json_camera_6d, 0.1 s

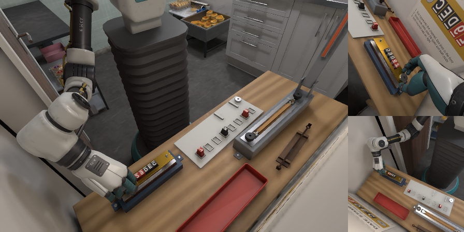R -136 181 496, 8 68 73, 93 22 -30, 30, tips 15 24 124, 23 70 126, 7 69 125, -10 41 66, -21 39 60. Base. Camera 551, -8 -68 -73
{"arm": {"position": [-0.136, 0.181, 0.496], "rotation": [0.361, -0.701, 0.615, 0.929, 0.215, -0.300], "gripper": 0.030, "thumb": [0.015, 0.024, 0.124], "index": [0.023, 0.070, 0.126], "middle": [0.007, 0.069, 0.125], "ring": [-0.010, 0.041, 0.066], "little": [-0.021, 0.039, 0.060]}, "base": [0.000, 0.000, 0.000]}

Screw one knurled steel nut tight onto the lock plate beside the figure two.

{"arm": {"position": [-0.136, 0.181, 0.495], "rotation": [0.362, -0.701, 0.614, 0.929, 0.216, -0.301], "gripper": 0.021, "thumb": [0.015, 0.029, 0.124], "index": [0.023, 0.064, 0.126], "middle": [0.007, 0.065, 0.125], "ring": [-0.010, 0.040, 0.066], "little": [-0.021, 0.039, 0.060]}, "base": [0.000, 0.000, 0.000]}
